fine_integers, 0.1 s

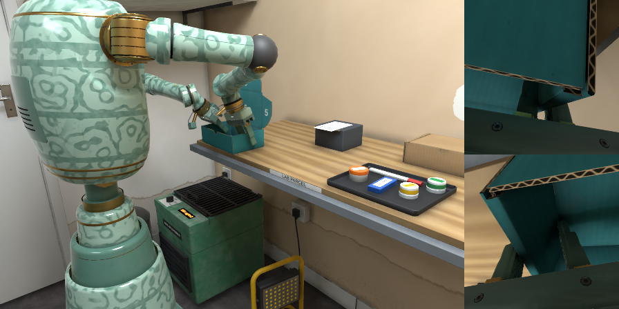R 479 -171 49, 25 -22 -94, 14 97 -19, 38. L 529 28 53, 67 -9 -74, 14 99 0, 9. Base. Camera -337 -1040 396, 61 73 -31, 75 -66 -5
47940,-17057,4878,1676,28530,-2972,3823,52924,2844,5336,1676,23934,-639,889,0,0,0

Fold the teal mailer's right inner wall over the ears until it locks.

48768,-17786,5079,1733,26987,-1667,1983,52881,2823,5002,1785,24049,-600,0,3,6,3
